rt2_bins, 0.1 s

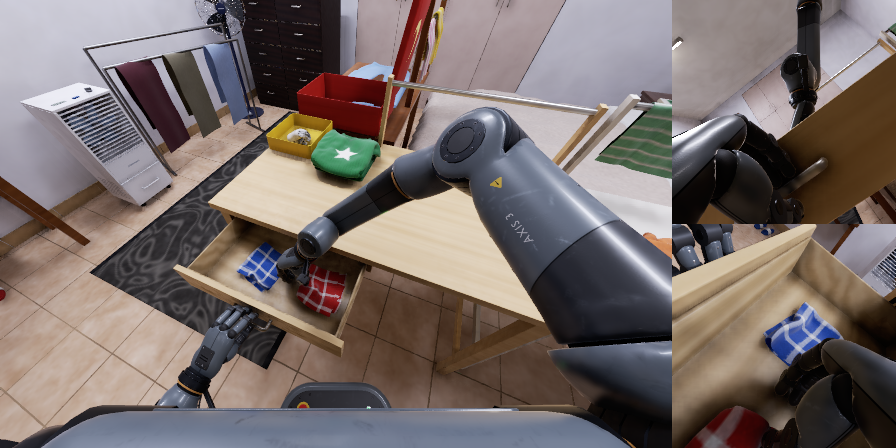R 439 114 681, -12 -16 -98, 36 91 -19, 36, tips 17 21 124, 26 73 124, 6 73 124, -15 73 121. L 312 219 700, 74 -36 -57, -52 23 -82, 22, tips 17 -27 124, 25 -66 125, 6 -66 125, -14 -66 121. Base. Head 0 50. Camera 127 0 1310, 64 0 -77, 0 -100 0

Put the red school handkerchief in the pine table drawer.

0 128 129 133 128 128 128 159 128 128 128 128 128 128 128 128 128 128 128 128 128 128 128 128 128 128 195 128 128 128 128 128 128 128 128 128 128 128 128 128 128 128 128 128
